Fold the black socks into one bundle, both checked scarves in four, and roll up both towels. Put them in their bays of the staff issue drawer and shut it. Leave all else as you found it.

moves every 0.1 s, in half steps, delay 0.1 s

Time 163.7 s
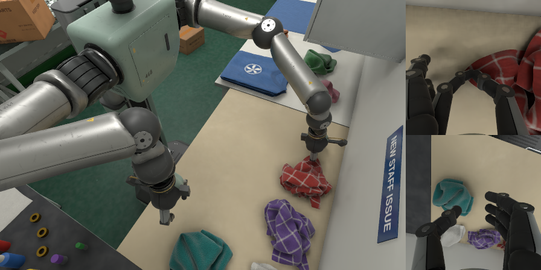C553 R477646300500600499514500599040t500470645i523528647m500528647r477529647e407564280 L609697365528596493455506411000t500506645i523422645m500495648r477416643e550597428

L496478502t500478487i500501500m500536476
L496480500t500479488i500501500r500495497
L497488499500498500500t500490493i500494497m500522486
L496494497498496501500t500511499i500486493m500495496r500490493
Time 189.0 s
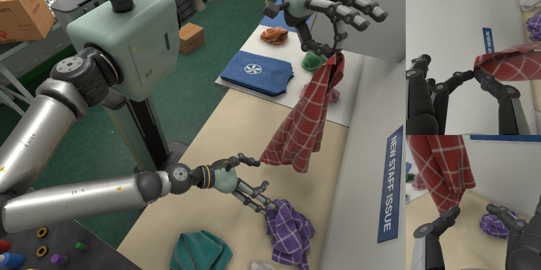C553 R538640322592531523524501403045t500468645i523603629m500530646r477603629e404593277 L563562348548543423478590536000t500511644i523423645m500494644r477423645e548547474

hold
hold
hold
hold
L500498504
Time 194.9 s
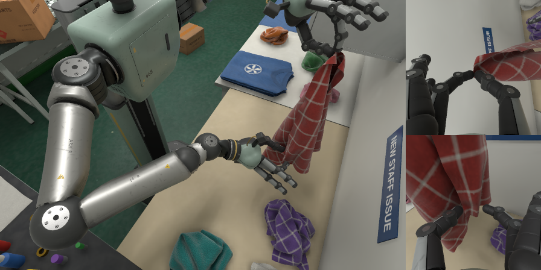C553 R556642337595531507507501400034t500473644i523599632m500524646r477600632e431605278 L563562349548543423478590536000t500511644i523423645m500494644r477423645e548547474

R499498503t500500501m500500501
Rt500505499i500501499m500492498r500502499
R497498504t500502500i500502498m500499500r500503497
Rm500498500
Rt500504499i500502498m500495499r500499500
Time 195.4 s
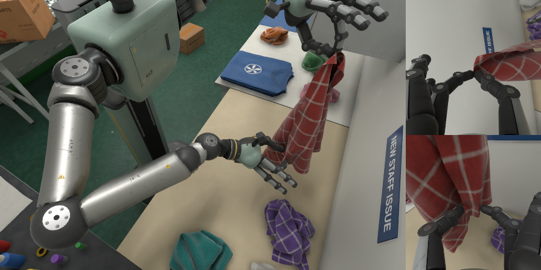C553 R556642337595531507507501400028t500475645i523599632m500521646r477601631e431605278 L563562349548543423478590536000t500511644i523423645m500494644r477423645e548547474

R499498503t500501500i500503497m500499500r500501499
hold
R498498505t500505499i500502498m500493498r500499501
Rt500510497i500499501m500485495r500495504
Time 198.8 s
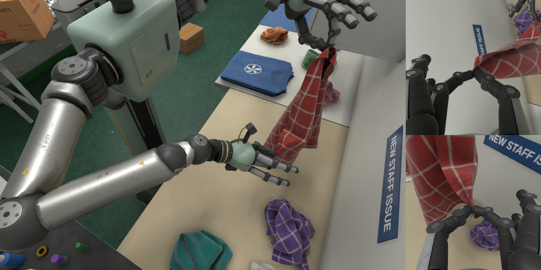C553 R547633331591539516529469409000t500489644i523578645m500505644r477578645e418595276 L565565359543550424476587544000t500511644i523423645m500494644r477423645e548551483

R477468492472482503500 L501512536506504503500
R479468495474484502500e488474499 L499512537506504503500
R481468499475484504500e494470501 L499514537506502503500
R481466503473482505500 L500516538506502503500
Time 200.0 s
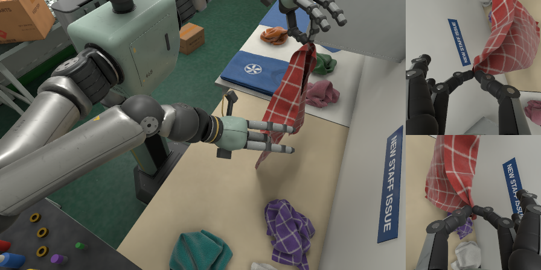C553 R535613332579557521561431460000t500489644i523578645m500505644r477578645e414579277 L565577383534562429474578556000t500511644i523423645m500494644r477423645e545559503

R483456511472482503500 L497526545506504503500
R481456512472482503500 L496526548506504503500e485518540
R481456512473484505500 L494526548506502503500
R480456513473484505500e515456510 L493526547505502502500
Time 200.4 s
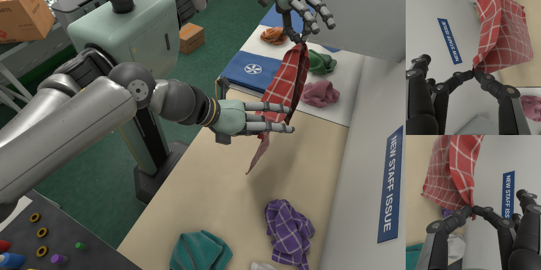C553 R531604334575563520566427483000t500489644i523578645m500505644r477578645e417572278 L565583393530566431474575561000t500511644i523423645m500494644r477423645e542564511

R480452513472482503500e511456512 L494528548506504503500
R481454512474482502500 L494528548506504503500
R481456512477484503500 L495528546505502502500
R489470508486490503500 L494518528504502500500
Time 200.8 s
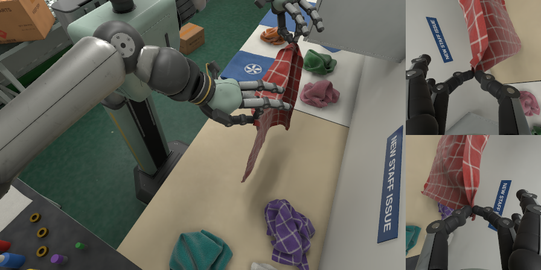C553 R527595336571569516569428506000t500489644i523578645m500505644r477578645e419563280 L564589403527570433474572564000t500511644i523423645m500494644r477423645e539568519

R495490503 L496504509
L497498499501500502500
R496500497500500500500
hold
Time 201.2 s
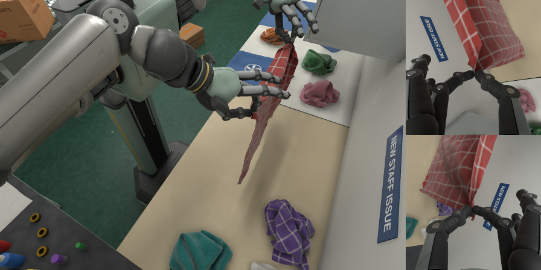C553 R526591337569571515569429514000t500489644i523578645m500505644r477578645e420560281 L564591407526571434474571566000t500511644i523423645m500494644r477423645e537570521

hold
hold
hold
R498500501 L497498499
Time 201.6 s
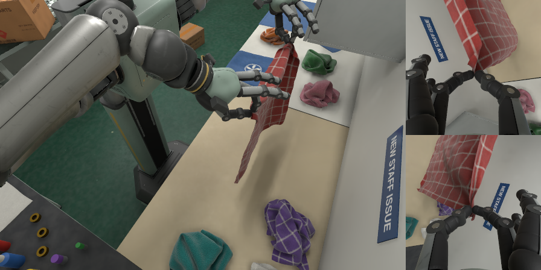C553 R526591337569571515569429514000t500489644i523578645m500505644r477578645e420560281 L563591407526571435473570566000t500511644i523423645m500494644r477423645e537570521

hold
hold
hold
R496498502
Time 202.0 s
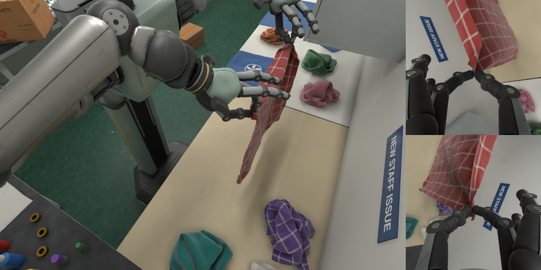C553 R526591337569571515569429514000t500489644i523578645m500505644r477578645e420560281 L563591407526571435473570566000t500511644i523423645m500494644r477423645e537570521

hold
hold
hold
hold
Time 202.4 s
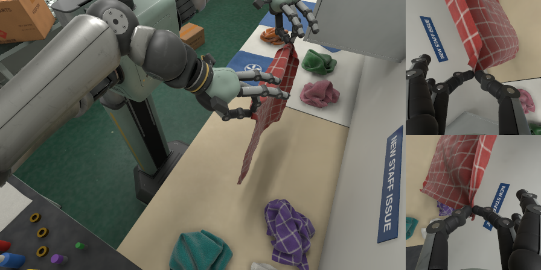C553 R526591337569571515569429514000t500489644i523578645m500505644r477578645e420560281 L563591407526571435473570566000t500511644i523423645m500494644r477423645e537570521

hold
hold
hold
hold
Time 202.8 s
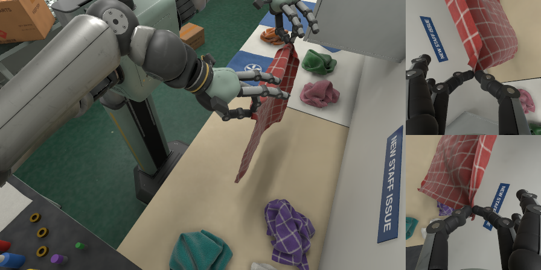C553 R526591337569571515569429514000t500489644i523578645m500505644r477578645e420560281 L563591407526571435473570566000t500511644i523423645m500494644r477423645e537570521

hold
hold
hold
hold
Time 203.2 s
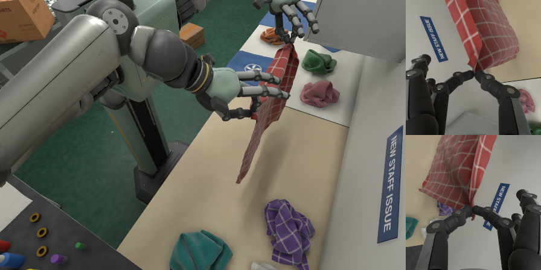C553 R526591337569571515569429514000t500489644i523578645m500505644r477578645e420560281 L563591407526571435473570566000t500511644i523423645m500494644r477423645e537570521

hold
hold
hold
hold
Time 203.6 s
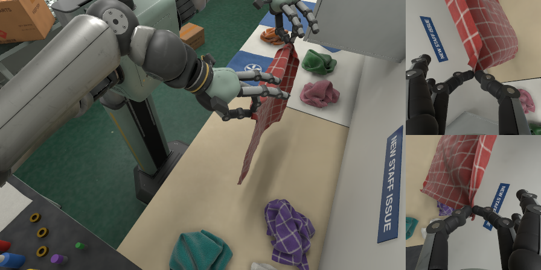C553 R526591337569571515569429514000t500489644i523578645m500505644r477578645e420560281 L563591407526571435473570566000t500511644i523423645m500494644r477423645e537570521

hold
hold
hold
hold
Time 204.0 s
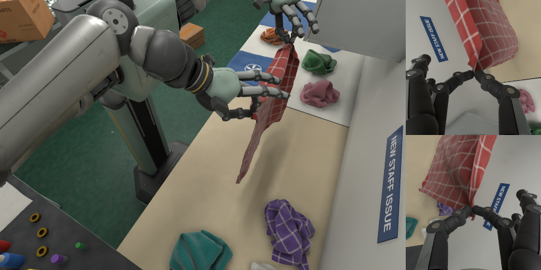C553 R526591337569571515569429514000t500489644i523578645m500505644r477578645e420560281 L563591407526571435473570566000t500511644i523423645m500494644r477423645e537570521

hold
hold
hold
R507484505500500496500 L503514496493494508500
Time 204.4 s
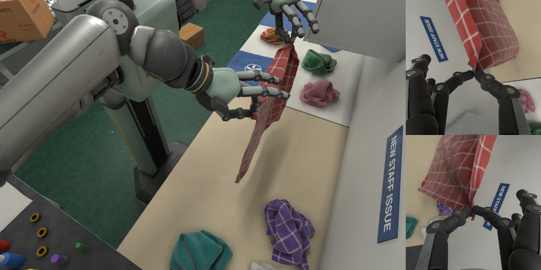C553 R526591337569571515569429514000t500489644i523578645m500505644r477578645e420560281 L563591407526571435473570566000t500511644i523423645m500494644r477423645e537570521

R518470509499502494500 L509530491486486516500
R523464510499504494500 L512538489483482520500
R524466512502504495500 L512538489483484520500
R522466511501504493500 L510536488483484520500
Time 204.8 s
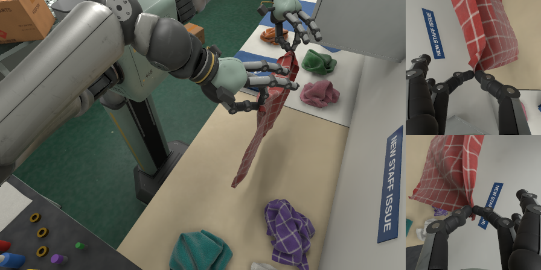C553 R530586338572568513567427513000t500489644i523578645m500505644r477578645e423558282 L566598405524568431459572556000t500511644i523423645m500494644r477423645e537574523

R519468510501502493500 L508532485483484520500
R518466509501502493500 L507532483483484520500
R521468509501504493500e515480510 L506532481483484520500
R519470510501504493500 L504532482485482519500
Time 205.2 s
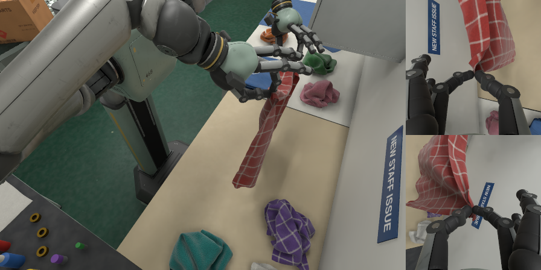C553 R535579341575565512564424511000t500489644i523578645m500505644r477578645e427555284 L568605401523563426442570541000t500511644i523423645m500494644r477423645e536580525

R519470510501504493500 L504530482485482519500
R519472510501504493500 L504528482483484520500
R519474510501502493500 L501528481483484520500
R519474510501502493500 L501528481483484520500
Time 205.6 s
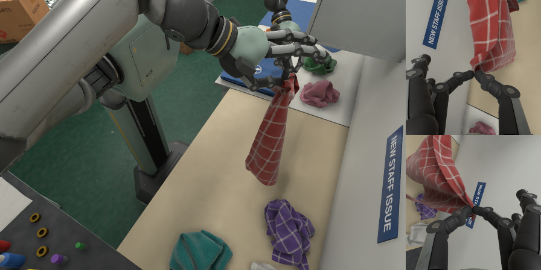C553 R541573343579561510560421509000t500489644i523578645m500505644r477578645e431550287 L570612397523557421427563525000t500511644i523423645m500494644r477423645e536583525

R519474510501504493500 L500526479483484520500
R518474509501504493500 L500524479485484519500
R517476511501502493500 L500524478485484519500
R517476511501502493500 L498524474483482520500e509510491
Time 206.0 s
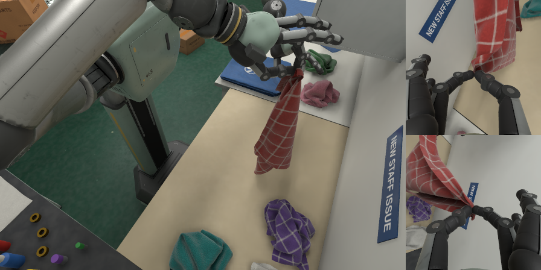C553 R545567345582557509556418507000t500489644i523578645m500505644r477578645e435548289 L571618392525552418416553508000t500511644i523423645m500494644r477423645e537587525

R517478511501504493500 L498524474483482520500e509506491
R517478511501504493500 L497522472483484518500e513512486
R517476511501504493500 L493522470483484520500
R517478511501502493500 L493522470485484519500
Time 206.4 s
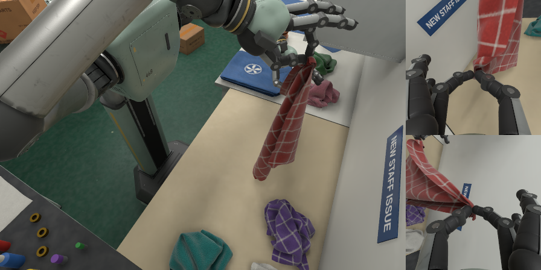C553 R550563347585553507552415505000t500489644i523578645m500505644r477578645e438546291 L570623386528545415408539491000t500511644i523423645m500494644r477423645e539589523

R517478511501502493500 L492522468485484519500
R516480509501504493500 L490520464483484520500
R515480510501504493500 L490518464483484520500e520530474
R512484510501502493500 L489512470488488515500e514556475
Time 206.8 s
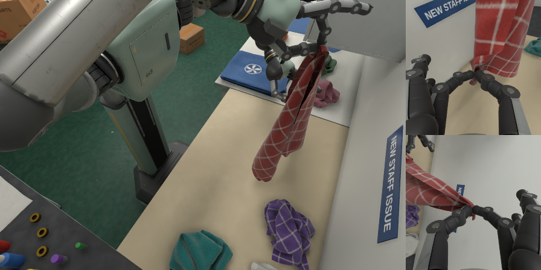C553 R555559350587548505548413503000t500489644i523578645m500505644r477578645e442543294 L569628379531540414406522476000t500511644i523423645m500494644r477423645e543593518

R508488507502502495500 L490508476491490509500e507576478
R506490506500502496500 L491508480493490508500e502582478
R506490508500502496500 L491510480492490511500e497588477
R510488511500502496500 L490512472488488515500e489608463
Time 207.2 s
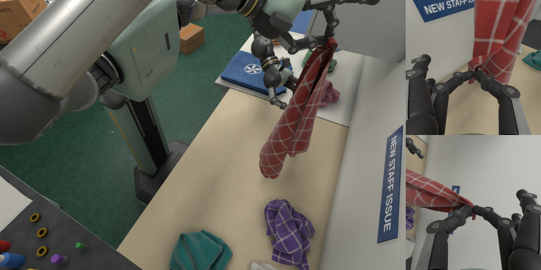C553 R557556351589545504545411502000t500489644i523578645m500505644r477578645e444542296 L568630373535537414406512467000t500511644i523423645m500494644r477423645e545607513

R512486510502502495500 L490512469486486516500e486604456
R507490505500502496500 L494508480e490564472
L496502493496496502500
hold
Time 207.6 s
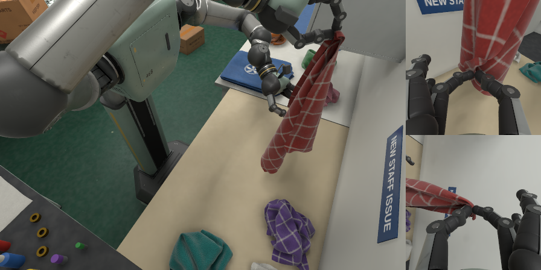C553 R560554353590543503543410501000t500489644i523578645m500505644r477578645e446541297 L567633368538534414408500460000t500511644i523423645m500494644r477423645e542626506

hold
hold
hold
R498498496 L497498499
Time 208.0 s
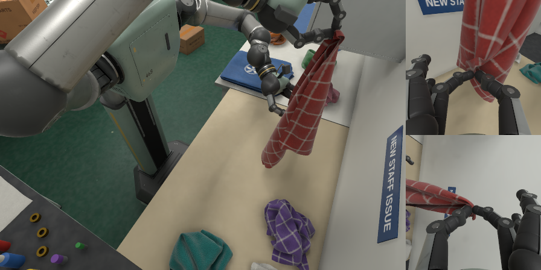C553 R560554353590542503542409501000t500489644i523578645m500505644r477578645e446541298 L567633368538534414409500459000t500511644i523423645m500494644r477423645e542626506

L496498497
hold
R496498500
hold
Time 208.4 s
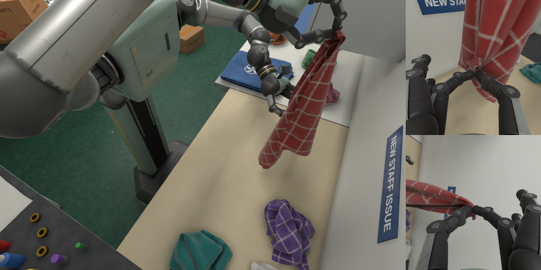C553 R560554352590542503542409501000t500489644i523578645m500505644r477578645e446541297 L567633368538534414409500459000t500511644i523423645m500494644r477423645e542626506

hold
Lt500492497i500499499m500510496r500498500
Lt500501499i500490495m500500499r500491496
Lt500513501i500483491m500485502r500482490
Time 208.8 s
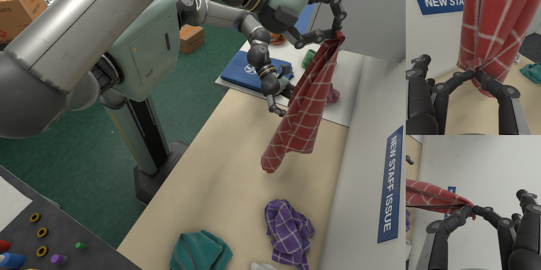C553 R560554352590542503542409501000t500489644i523578645m500505644r477578645e446541297 L567633368538534414409500459000t500511644i523422645m500494644r477421645e542626506

Lt500518501i500482489m500478502r500482488
Lt500517501i500487491r500485489
Lr500490492
Lt500505500i500495496
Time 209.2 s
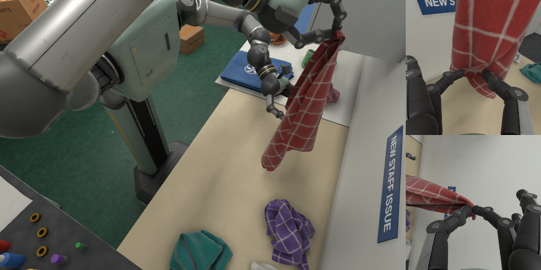C553 R560554352590542503542409501000t500489644i523578645m500505644r477578645e446541297 L567633368538534414409500459034t500526645i523404635m500475646r477402633e542626506

Li500496496
Li500496496
hold
hold
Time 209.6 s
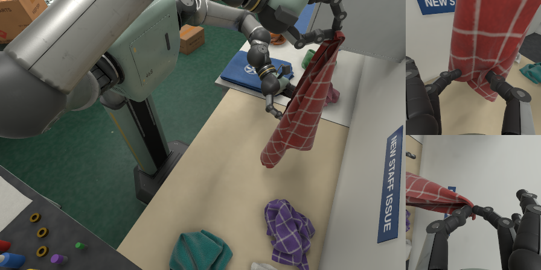C553 R560554352590542503542409501000t500489644i523578645m500505644r477578645e446541297 L567633368538534414409500459040t500530645i523402633m500472646r477398629e542626506

hold
hold
hold
hold
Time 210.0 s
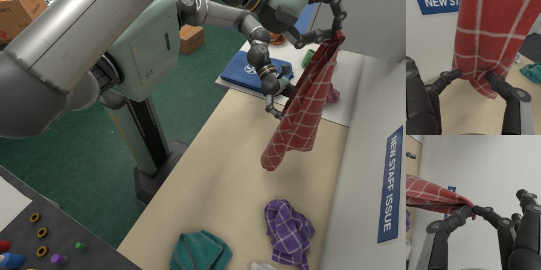C553 R560554352590542503542409501000t500489644i523578645m500505644r477578645e446541297 L567633368538534414409500459040t500530645i523402633m500472646r477398629e542626506

hold
L497500504
L497500508
L499502514
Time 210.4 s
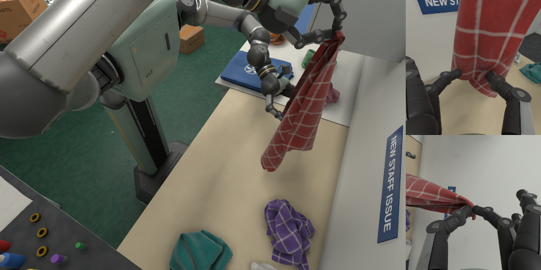C553 R560554352590542503542409501000t500489644i523578645m500505644r477578645e446541297 L567633369538534414409500459040t500530645i523402633m500472646r477398629e542626506

L498504526
L499506537
L499508546
L498508548
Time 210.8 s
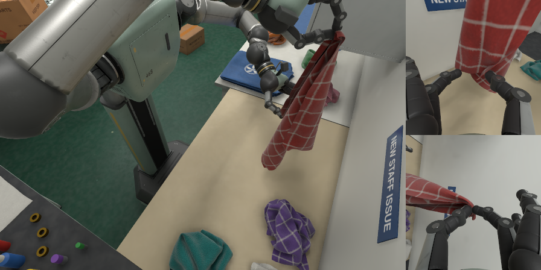C553 R560554352590542503542409501000t500489644i523578645m500505644r477578645e446541297 L567634375538534414409500459040t500530645i523402633m500472646r477398629e539624512

L499510550
L499510546
L497504524500502500500
hold
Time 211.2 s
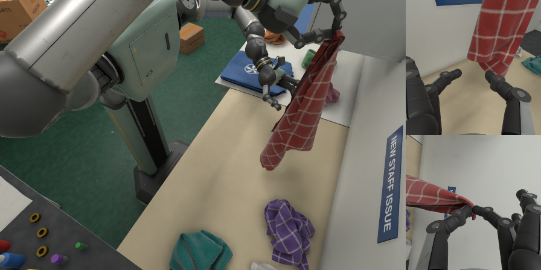C553 R560554353590542503542409501000t500489644i523578645m500505644r477578645e446541297 L567637385538534414409501460040t500530645i523402633m500472646r477398629e533619523

L499498498
hold
hold
hold
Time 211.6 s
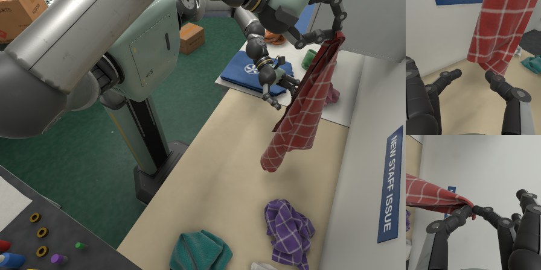C553 R560554352590543503543410501000t500489644i523578645m500505644r477578645e446541297 L567637385538534414408500460040t500530645i523402633m500472646r477398629e533618524

R496498500
hold
hold
hold
hold
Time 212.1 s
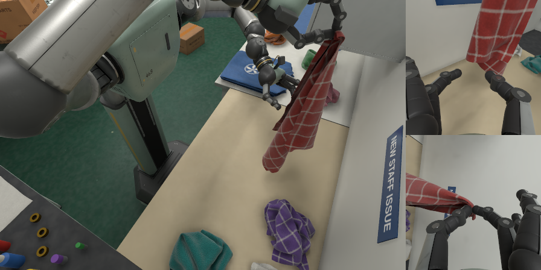C553 R560554352590542503542409501000t500489644i523578645m500505644r477578645e446541297 L567637385538534414408500460040t500530645i523402633m500472646r477398629e533618524

hold
hold
hold
hold
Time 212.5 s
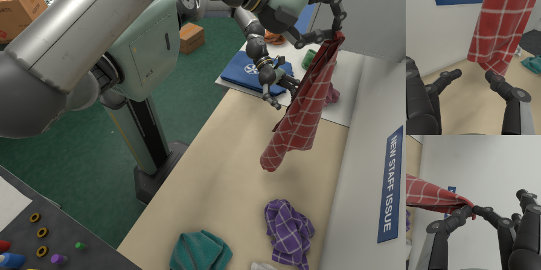C553 R560554352590543503542409501000t500489644i523578645m500505644r477578645e446541297 L567637385538534414408500460040t500530645i523402633m500472646r477398629e533618524

hold
hold
hold
hold
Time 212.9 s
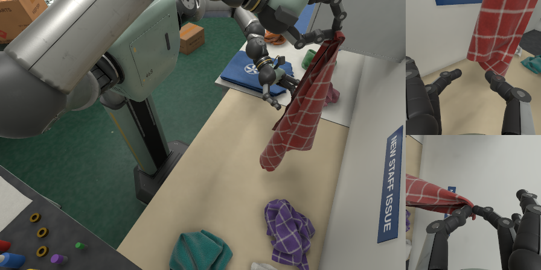C553 R560554352590543503542409501000t500489644i523578645m500505644r477578645e446541297 L567637385538534414408500460040t500530645i523402633m500472646r477398629e533618524

hold
hold
hold
hold
hold
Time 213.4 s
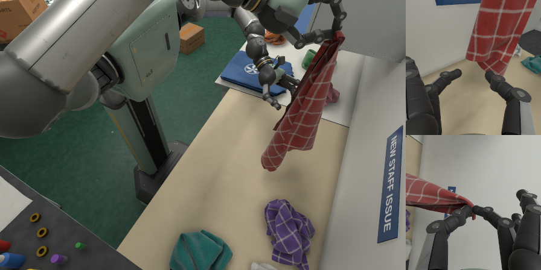C553 R560554352590543503542409501000t500489644i523578645m500505644r477578645e446541297 L567637385538534414408500460040t500530645i523402633m500472646r477398629e533618524

hold
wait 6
L489516483500490500500
L480532466499482498500
L473536458499478498500
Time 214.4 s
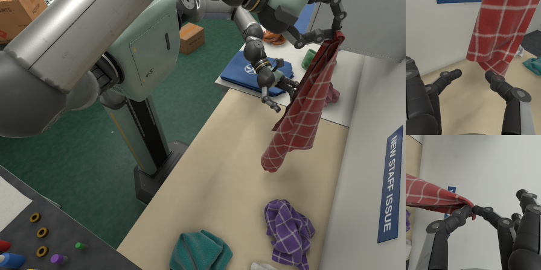C553 R560554353590542503542409502000t500489644i523578645m500505644r477578645e446541297 L566639383542534416410500456040t500530645i523402633m500472646r477398629e533620522

L474532459499478498500
L475524461499478498500
L477516465497480499500e483580434
L476510463497480499500e480578427
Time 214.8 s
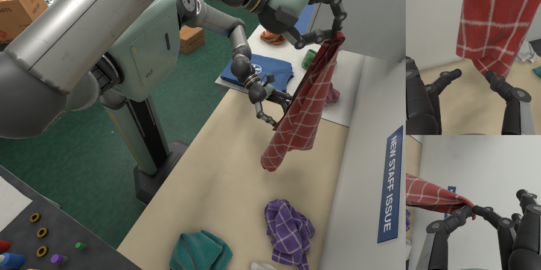C553 R560554352590543503543409501000t500489644i523578645m500505644r477578645e446541297 L562646374555533423419500442040t500530645i523402633m500472646r477398629e532638510

L478506462499482498500
L479504461498484496500
L481504460498484496500e466574384
L485502463499482498500e458568373
